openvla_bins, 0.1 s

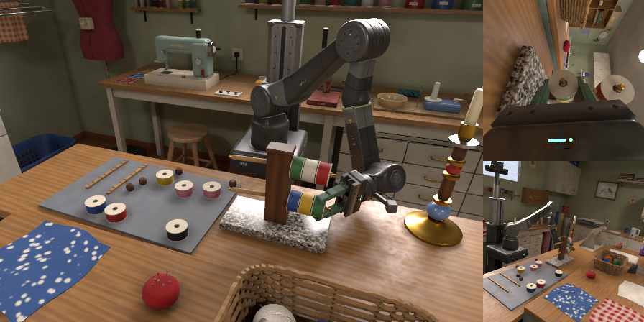R 191 112 796, -88 31 -37, -1 -78 -63, 52. Base. Camera 570, 0 -88 -48

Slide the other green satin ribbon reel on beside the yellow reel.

128 128 128 128 128 128 156 128 128 128
